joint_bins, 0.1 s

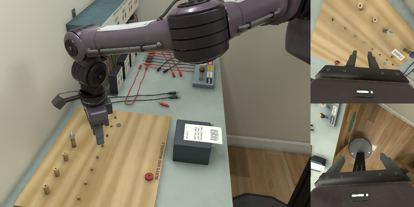R joints 157 23 -123 137 -43 40 -157, 299 -67 323, 0 0 -100, 0 -100 0, 110. L joints 92 117 -108 85 -73 1 150, 174 666 103, 0 0 -100, 100 3 0, 34. Torso joints 830. Base. Camera -436 731 635, 76 -30 -58, -36 -93 1

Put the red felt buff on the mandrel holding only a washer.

128 128 128 128 128 128 128 255 125 144 126 146 132 124 129 78 128 128 128 128
